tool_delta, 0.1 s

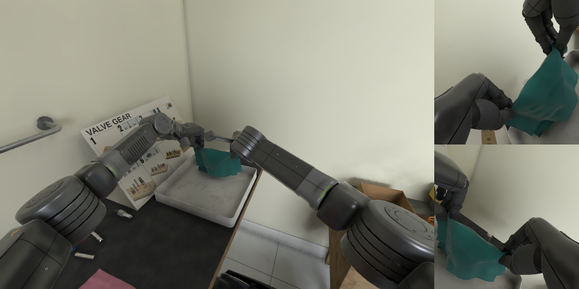R 50 374 606, -15 91 39, 19 -36 91, 0, tips 14 41 125, 22 50 126, 3 49 126, -13 47 121, -28 86 110. L -77 375 664, 14 92 36, -67 35 -65, 0, tips 15 -43 124, 22 -52 126, 3 -48 126, -13 -47 122, -27 -49 110. Base. Head 9 20. Camera 503, -1 48 88, 100 2 0

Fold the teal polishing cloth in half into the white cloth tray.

R500487510t508546470i496473485m502486492l500500500 L505512508500500500500t506456471i496528485m502514492r500500500l500500500 B500500500
